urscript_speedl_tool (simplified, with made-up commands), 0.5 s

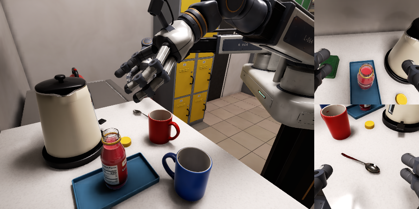R -63 240 706, -7 54 -84, -100 -1 8, 96, tips 0 -57 146, 12 56 147, -12 56 147. L -54 98 305, -75 58 -33, -40 0 92, 100, tips 0 59 146, 12 -58 147, -12 -57 147. Camera 364, 1 44 90, 100 -2 0

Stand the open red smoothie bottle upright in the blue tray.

right: speedl(in_tool([0.000, 0.000, 0.000, 0.00, 0.00, 0.00]), a=5)
right: rq_move(61)
right: set_thumb([0.000, 0.000, 0.000])
right: set_index([0.000, 0.000, 0.000])
right: set_middle([0.000, 0.000, 0.000])
left: speedl(in_tool([0.013, 0.001, -0.009, 0.00, 0.00, 0.00]), a=5)
left: rq_move(53)
left: set_thumb([0.000, 0.000, 0.000])
left: set_index([0.000, 0.000, 0.000])
left: set_middle([0.000, 0.000, 0.000])
